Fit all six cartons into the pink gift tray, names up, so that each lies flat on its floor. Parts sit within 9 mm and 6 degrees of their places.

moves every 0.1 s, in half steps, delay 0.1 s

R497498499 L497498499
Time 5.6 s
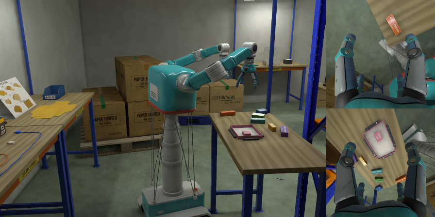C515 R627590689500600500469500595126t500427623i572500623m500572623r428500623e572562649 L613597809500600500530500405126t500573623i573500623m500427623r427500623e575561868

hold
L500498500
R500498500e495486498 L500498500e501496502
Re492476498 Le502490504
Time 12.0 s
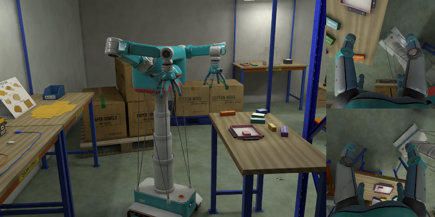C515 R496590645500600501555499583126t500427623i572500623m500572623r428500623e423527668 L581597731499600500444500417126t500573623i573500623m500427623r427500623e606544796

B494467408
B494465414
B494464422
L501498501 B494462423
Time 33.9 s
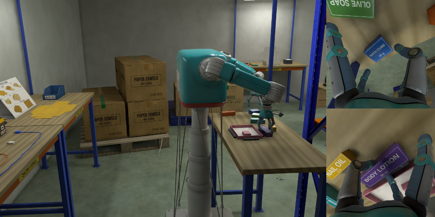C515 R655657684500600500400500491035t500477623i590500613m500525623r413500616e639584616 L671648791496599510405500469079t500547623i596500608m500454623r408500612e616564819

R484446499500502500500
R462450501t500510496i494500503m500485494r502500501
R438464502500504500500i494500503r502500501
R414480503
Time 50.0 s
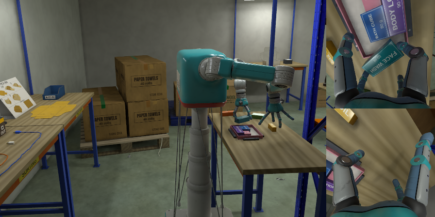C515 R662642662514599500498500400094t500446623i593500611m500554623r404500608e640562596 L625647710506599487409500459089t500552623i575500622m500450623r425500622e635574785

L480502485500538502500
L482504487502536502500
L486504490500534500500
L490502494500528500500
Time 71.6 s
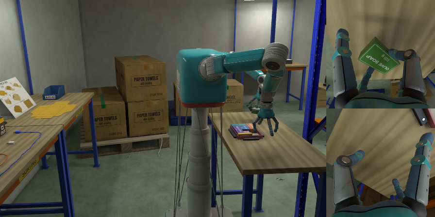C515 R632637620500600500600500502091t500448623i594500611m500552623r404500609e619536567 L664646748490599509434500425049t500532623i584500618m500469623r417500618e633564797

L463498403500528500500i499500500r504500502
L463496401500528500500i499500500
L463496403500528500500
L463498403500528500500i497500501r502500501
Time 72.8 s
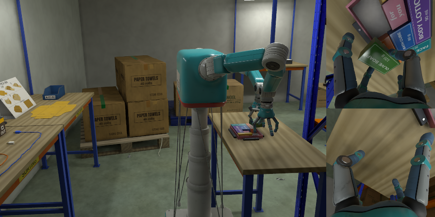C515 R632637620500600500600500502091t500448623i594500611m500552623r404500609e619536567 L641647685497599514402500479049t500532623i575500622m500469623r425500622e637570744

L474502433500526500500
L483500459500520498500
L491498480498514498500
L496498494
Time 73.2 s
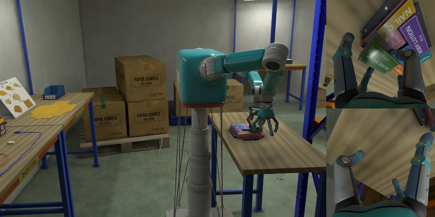C515 R632638620500600500600500502091t500448623i594500611m500552623r404500609e619536567 L637648673500599514400500496049t500532623i575500622m500469623r425500622e634571734

L498498500500502500500
hold
hold
hold
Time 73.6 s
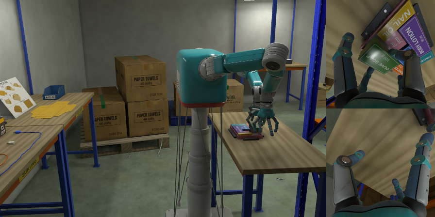C515 R632638620500600500600500502091t500448623i594500611m500552623r404500609e619536567 L636648672500599514400500498049t500532623i575500622m500469623r425500622e634571734

hold
hold
L498500500496500500500
L498502502494500500500
L498506502
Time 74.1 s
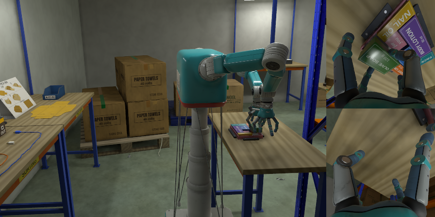C515 R632637620500600500600500502091t500448623i594500611m500552623r404500609e619536567 L636649672500599512400500498049t500532623i575500622m500469623r425500622e634571735

L500510502
L498512502
L498510506
L498512504
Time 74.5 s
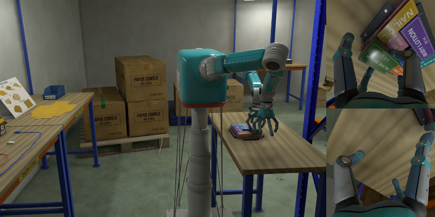C515 R632637620500600500600500502091t500448623i594500611m500552623r404500609e619536567 L636652673500599511400500498049t500532623i575500622m500469623r425500622e634573735

L498516502
L498516500500502500500
L498514500
L498510500
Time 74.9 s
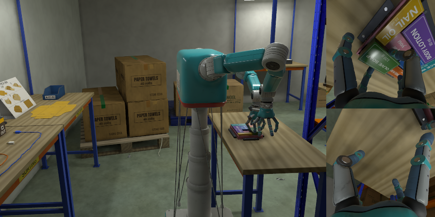C515 R632637620500600500600500502091t500448623i594500611m500552623r404500609e619536567 L636656673500599511400500499049t500532623i575500622m500469623r425500622e633575735

L498508500t500493498m500511497
L500504500t500498499m500504499
L498500500t500501500m500499500
Lt500502500m500498500
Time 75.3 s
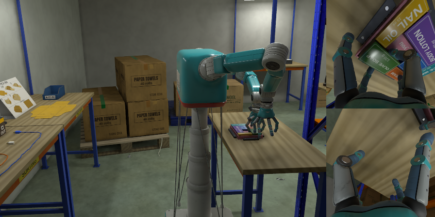C515 R632637620500600500600500502091t500448623i594500611m500552623r404500609e619536567 L636657673500599511400500499051t500533623i575500622m500469623r425500622e633576735

L498498500t500503500m500496500
L500488500t500504500m500495500
L500472500t500505500i509500495m500493500r490500495
L498450506t500503500i514500492m500495500r488500494
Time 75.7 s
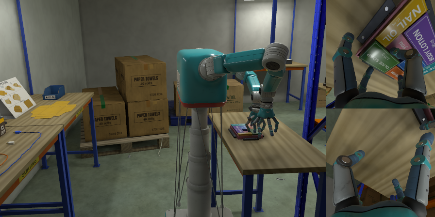C515 R632638620500600500600500502091t500448623i594500611m500552623r404500609e619536567 L636655673500599511400500499060t500537623i577500621m500464623r422500621e634575735

L498434514t500501500r489500493
L497428534498498500500i512500492m500499500r489500492
L494432556496498500500i509500494r490500493
L491452580496500500500
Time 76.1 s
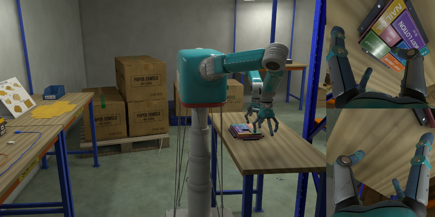C515 R632638620500600500600500502091t500448623i594500611m500552623r404500609e619536567 L636640680500600509400501498063t500539623i593500611m500462623r407500612e639565745

L489476594
L489490600498500502500i501500499r499500499
L489496600496500502500r498500498
L491498600
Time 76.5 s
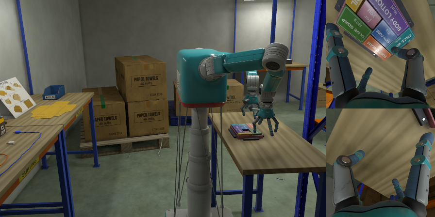C515 R632638620500600500600500502091t500448623i594500611m500552623r404500609e619536567 L634637701500600507400500498063t500539623i596500609m500462623r406500610e641561766

L491498602498500500500
L489498602498500500500
L489498600498500500500
L491498598498500500500
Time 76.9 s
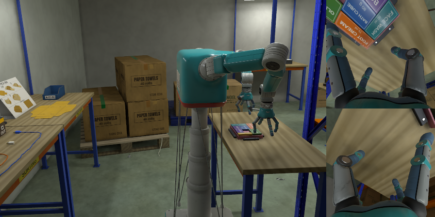C515 R632637620500600500600500502091t500448623i594500611m500552623r404500609e619536567 L632637723500600505400500498063t500539623i596500609m500462623r406500610e637559788

L491498600496500500500
L491498600
L489498598498500500500
L491496584498500500500
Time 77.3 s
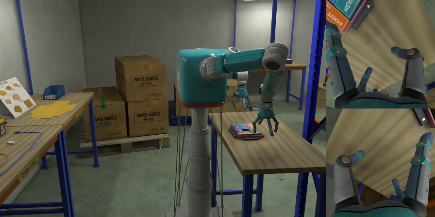C515 R632637620500600500600500502091t500448623i594500611m500552623r404500609e619536567 L631637744500600502400500498063t500539623i596500609m500462623r406500610e625555810

L492498568498500502500
L495498542498500502500
L497498520498500500500
L500498508
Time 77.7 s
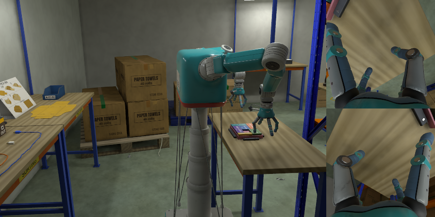C515 R632637620500600500600500502091t500448623i594500611m500552623r404500609e619536567 L630637755500600500400500498063t500539623i596500609m500462623r406500610e617552819

hold
hold
L498496500
hold
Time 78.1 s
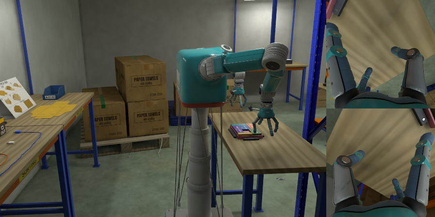C515 R632637620500600500600500502091t500448623i594500611m500552623r404500609e619536567 L630637755500600500400500498063t500539623i596500609m500462623r406500610e617552819

hold
hold
hold
hold
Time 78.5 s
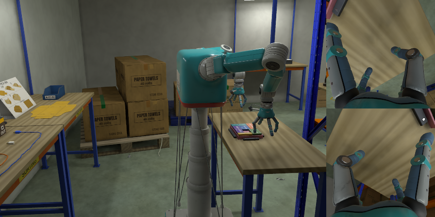C515 R632637620500600500600500502091t500448623i594500611m500552623r404500609e619536567 L630637755500600500400500498063t500539623i596500609m500462623r406500610e617552819

done
